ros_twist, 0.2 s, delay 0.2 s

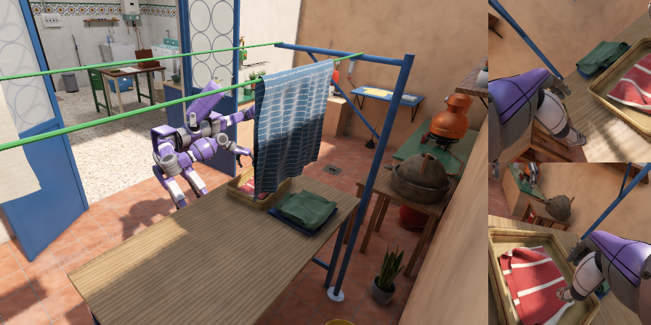R 553 27 181, 18 17 -97, 68 69 25, 54, tips 15 12 124, 21 81 125, 4 82 125, -13 82 122. L 513 353 203, 26 -5 -97, -95 17 -26, 80, tips 15 1 125, 21 -94 126, 4 -94 126, -13 -94 122. Base. Camera 1448 -1046 995, -56 66 -50, 75 66 4

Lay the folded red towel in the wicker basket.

right_twist: {linear: {x: 0.025, y: -0.166, z: 0.033}, angular: {x: 0.02, y: -0.01, z: -0.50}}
right_gripper: {position: 0.069}
right_thumb: {thumb_x: 0.000, thumb_y: -0.013, thumb_z: 0.000}
right_index: {index_x: 0.000, index_y: 0.011, index_z: 0.000}
right_middle: {middle_x: 0.000, middle_y: 0.015, middle_z: 0.000}
right_ring: {ring_x: 0.000, ring_y: 0.011, ring_z: 0.000}
left_twist: {linear: {x: 0.000, y: 0.000, z: 0.000}, angular: {x: 0.00, y: 0.00, z: 0.00}}
left_gripper: {position: 0.079}
left_thumb: {thumb_x: 0.000, thumb_y: 0.000, thumb_z: 0.000}
left_index: {index_x: 0.000, index_y: 0.000, index_z: 0.000}
left_middle: {middle_x: 0.000, middle_y: 0.000, middle_z: 0.000}
left_ring: {ring_x: 0.000, ring_y: 0.000, ring_z: 0.000}
cmd_vel: {linear: {x: 0.000, y: 0.000}, angular: {z: 0.00}}
